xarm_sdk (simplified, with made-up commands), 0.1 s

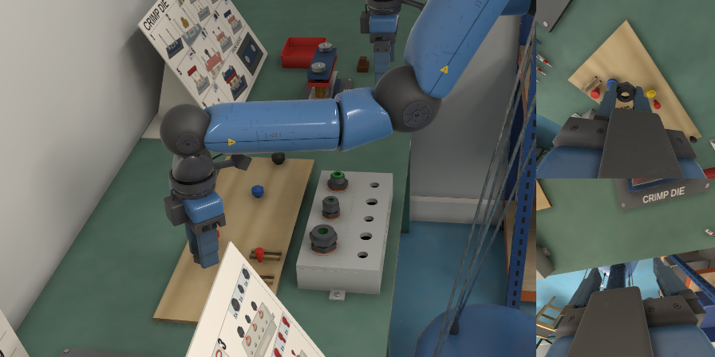R 316 -158 130, 0 0 -100, 0 -100 0, 94. L 550 382 73, 2 -1 -100, 65 -76 3, 31. Base. Camera 181 1307 857, 22 -80 -55, -97 -21 -8
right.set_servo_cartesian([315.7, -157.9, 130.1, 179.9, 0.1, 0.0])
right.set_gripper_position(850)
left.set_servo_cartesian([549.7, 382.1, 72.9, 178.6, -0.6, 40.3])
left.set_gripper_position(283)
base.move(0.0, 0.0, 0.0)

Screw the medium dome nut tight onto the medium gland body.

right.set_servo_cartesian([315.1, -158.5, 130.3, 180.0, 0.0, 0.0])
left.set_servo_cartesian([512.1, 333.3, 84.7, 176.6, 0.3, 60.4])
left.set_gripper_position(6)
base.move(0.0, -0.2, 0.0)
